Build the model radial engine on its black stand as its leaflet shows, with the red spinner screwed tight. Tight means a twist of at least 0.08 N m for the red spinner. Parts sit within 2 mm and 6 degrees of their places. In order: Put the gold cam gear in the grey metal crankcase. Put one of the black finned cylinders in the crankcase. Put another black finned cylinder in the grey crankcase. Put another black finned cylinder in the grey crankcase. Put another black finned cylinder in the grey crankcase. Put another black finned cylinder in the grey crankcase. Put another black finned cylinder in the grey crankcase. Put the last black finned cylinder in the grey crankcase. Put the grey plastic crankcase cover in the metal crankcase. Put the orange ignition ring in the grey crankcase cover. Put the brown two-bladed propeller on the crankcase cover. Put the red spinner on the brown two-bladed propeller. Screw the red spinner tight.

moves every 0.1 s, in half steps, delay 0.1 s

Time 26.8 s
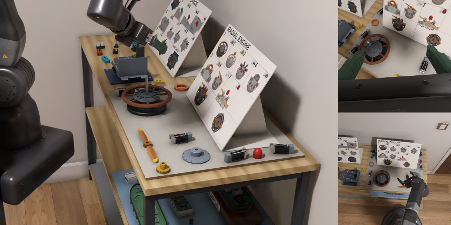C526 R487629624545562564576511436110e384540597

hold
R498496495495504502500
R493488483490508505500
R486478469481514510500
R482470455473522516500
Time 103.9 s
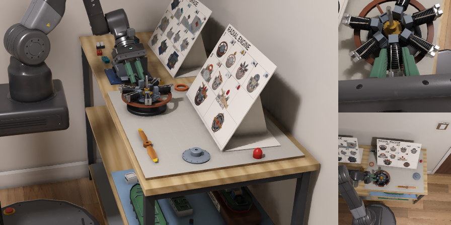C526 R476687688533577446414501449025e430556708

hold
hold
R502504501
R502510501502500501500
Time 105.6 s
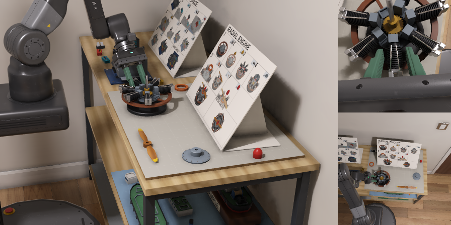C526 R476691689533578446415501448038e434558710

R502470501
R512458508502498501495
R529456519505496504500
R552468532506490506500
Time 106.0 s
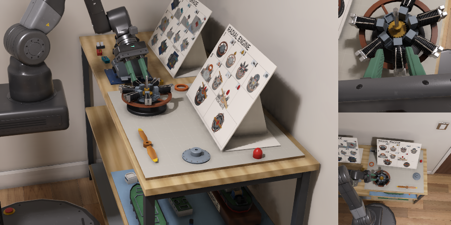C526 R480683691533579449416501446038e428553706

R577486547508486507500
R594500557509484510500
R600504559510482512500
R601504562510480512500
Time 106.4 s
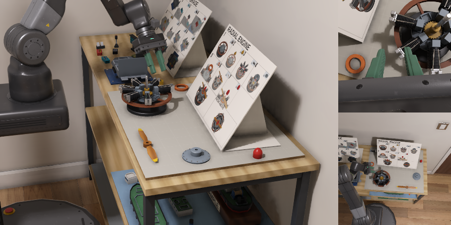C526 R499682703532585458423498437033e434557707

R601504562510480512500
R601506562509482512500
R599506561509482512500
R597504560508482513500
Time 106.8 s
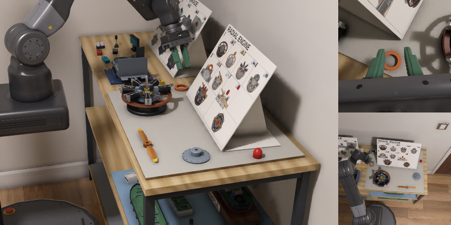C526 R522684717528591469433495426033e445566712

R596502558508482513500
R585502552508486513500
R570502542507492511500
R554500526509502512500
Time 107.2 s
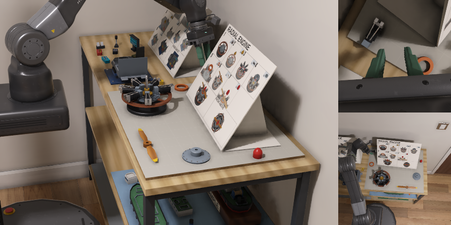C526 R541685729521595476441493420033e456578716

R542498513512516513500
R537500505516530514500
R537504503519542518500
R534512500520548516500
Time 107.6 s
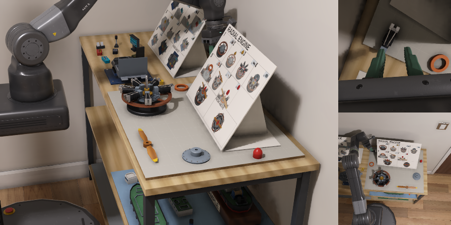C526 R549685731508598483429494430033e463586716

R525522496518550509500
R510528495515550505500
R500528494511548506500
R494526494507538505500
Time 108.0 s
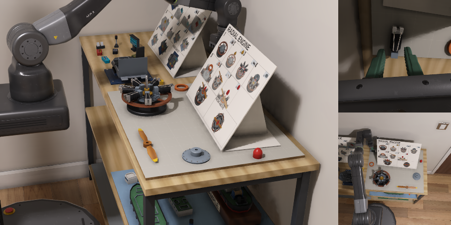C526 R554691730495600496407494465033e473597713

R493522495503524503500
R495516496501512503500
hold
hold
